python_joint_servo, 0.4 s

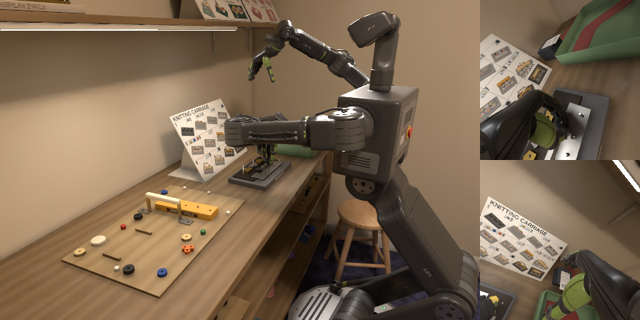R joints 114 35 -78 82 -102 93 -135, 563 -178 385, 0 0 -100, 100 0 0, 96, tips 15 -12 123, 21 106 124, 4 106 125, -13 107 122, -28 104 102. L joints 83 12 -97 100 47 -65 68, 460 -91 51, 0 0 -100, -86 52 0, 18, tips 14 -29 124, 24 -62 125, 6 -63 125, -10 -43 56, -22 -42 51. Torso joints 371. Base. Camera -220 1031 574, 56 -74 -37, -80 -59 -1
right.servo_j([1.981, 0.616, -1.354, 1.435, -1.773, 1.622, -2.349])
right.gripper.move(0.096)
right.move_thumb(0.015, -0.012, 0.123)
right.move_index(0.021, 0.106, 0.124)
right.move_middle(0.004, 0.106, 0.125)
right.move_ring(-0.013, 0.107, 0.122)
right.move_little(-0.028, 0.104, 0.102)
left.servo_j([1.450, 0.212, -1.699, 1.753, 0.827, -1.141, 1.187])
left.gripper.move(0.018)
left.move_thumb(0.014, -0.029, 0.124)
left.move_index(0.024, -0.062, 0.125)
left.move_middle(0.006, -0.063, 0.125)
left.move_ring(-0.010, -0.043, 0.056)
left.move_little(-0.022, -0.042, 0.051)
torso.move(0.371)
base.move(0.000, 0.000, 0.000)

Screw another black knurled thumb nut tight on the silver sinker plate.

right.servo_j([1.981, 0.615, -1.354, 1.435, -1.773, 1.622, -2.348])
left.servo_j([1.451, 0.217, -1.698, 1.757, 0.829, -1.142, 1.186])
left.gripper.move(0.023)
left.move_thumb(0.014, -0.026, 0.124)
left.move_index(0.024, -0.066, 0.125)
left.move_middle(0.005, -0.067, 0.126)
left.move_ring(-0.010, -0.044, 0.055)
left.move_little(-0.021, -0.041, 0.052)
